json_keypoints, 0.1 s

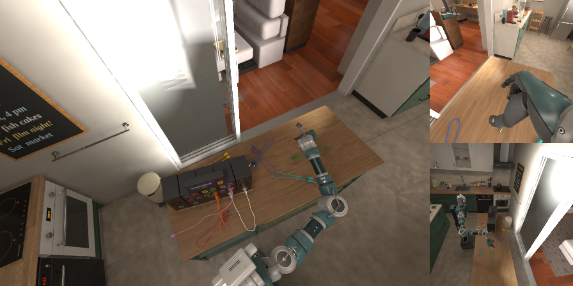R 590 -657 1121, 53 5 -85, 7 -100 -1, 49, tips 15 3 124, 15 91 125, 7 44 74, -10 40 66, -21 39 60. Base. Camera 105 -30 2213, 53 -9 -84, -38 -92 -14
{"arm": {"points": [527.0, -662.4, 1223.3, 587.8, -622.6, 1121.8, 592.5, -691.3, 1121.0], "thumb": [14.6, 3.4, 123.8], "index": [14.8, 90.7, 125.2], "middle": [6.7, 43.9, 73.7], "ring": [-9.6, 40.1, 65.9], "little": [-21.4, 38.7, 59.6]}, "base": [0.0, 0.0, 0.000]}

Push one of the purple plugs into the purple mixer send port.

{"arm": {"points": [526.7, -663.0, 1223.2, 587.5, -623.3, 1121.7, 592.2, -691.8, 1120.9], "thumb": [14.4, 3.4, 123.8], "index": [14.7, 90.6, 125.2], "middle": [6.7, 43.9, 73.0], "ring": [-9.6, 40.3, 65.4], "little": [-21.2, 38.7, 59.7]}, "base": [7.9, -22.9, 0.011]}
